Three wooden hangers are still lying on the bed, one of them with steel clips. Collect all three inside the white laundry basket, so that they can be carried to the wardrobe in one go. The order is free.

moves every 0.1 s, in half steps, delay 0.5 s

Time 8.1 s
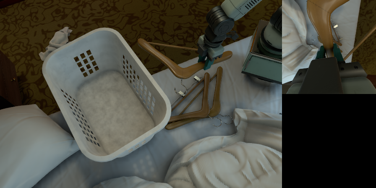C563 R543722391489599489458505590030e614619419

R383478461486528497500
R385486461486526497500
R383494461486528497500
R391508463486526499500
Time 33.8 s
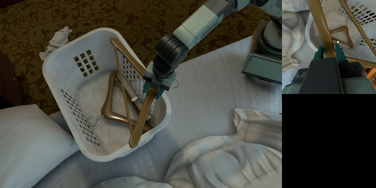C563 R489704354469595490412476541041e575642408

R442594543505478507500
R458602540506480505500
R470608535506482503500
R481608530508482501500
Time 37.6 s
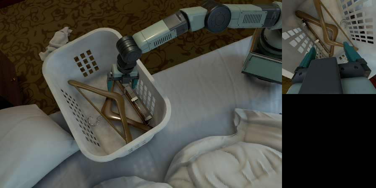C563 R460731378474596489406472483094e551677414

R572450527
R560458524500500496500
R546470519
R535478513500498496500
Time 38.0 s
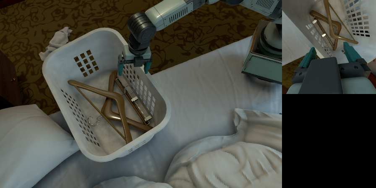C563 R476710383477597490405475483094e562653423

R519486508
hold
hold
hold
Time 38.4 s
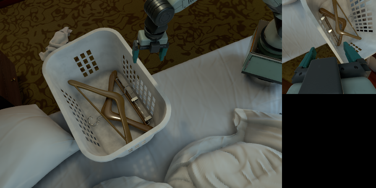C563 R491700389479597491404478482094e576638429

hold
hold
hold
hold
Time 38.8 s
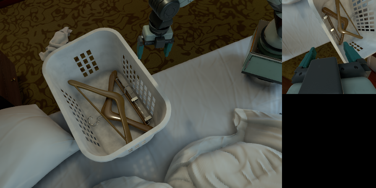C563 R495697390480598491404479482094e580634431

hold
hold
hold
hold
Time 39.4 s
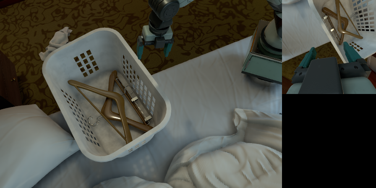C563 R495697390481598491404479482094e580635431

done
